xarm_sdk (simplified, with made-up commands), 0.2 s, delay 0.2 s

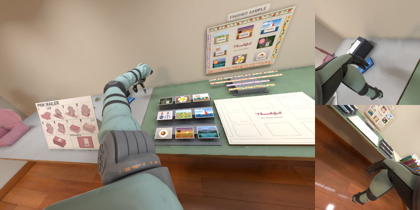R 420 -346 140, 0 1 -100, 64 76 0, 66, tips 13 0 104, 18 78 106, 3 79 105. L 173 845 83, -2 2 -100, 70 -71 -3, 68, tips 13 1 104, 18 -80 105, 4 -80 105. Base. Head 71 34. Camera 154 75 495, 11 79 -61, 92 -32 -24
right.set_servo_cartesian([419.6, -346.2, 140.0, 179.8, -0.4, 139.8])
right.set_gripper_position(698)
right.move_thumb(12.7, 0.0, 104.2)
right.move_index(17.8, 78.4, 105.7)
right.move_middle(3.2, 79.1, 105.4)
left.set_servo_cartesian([172.6, 844.7, 83.4, -178.3, -0.1, 44.8])
left.set_gripper_position(719)
left.move_thumb(12.6, 1.1, 104.3)
left.move_index(17.8, -79.7, 105.2)
left.move_middle(3.7, -79.6, 105.3)
base.move(0.0, 0.0, 0.0)
head.move(71.5, 34.4)

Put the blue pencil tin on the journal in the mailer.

right.set_servo_cartesian([417.7, -338.7, 143.9, 180.1, 0.1, 139.9])
right.set_gripper_position(699)
right.move_thumb(12.8, -0.2, 104.2)
right.move_index(17.8, 78.6, 105.6)
right.move_middle(3.3, 79.3, 105.4)
left.set_servo_cartesian([170.8, 852.0, 76.3, -178.8, 0.1, 44.9])
left.move_thumb(12.7, 1.1, 104.3)
left.move_index(17.8, -79.9, 105.2)
left.move_middle(3.8, -79.8, 105.3)
base.move(-0.8, 1.9, 0.0)
head.move(71.4, 34.4)
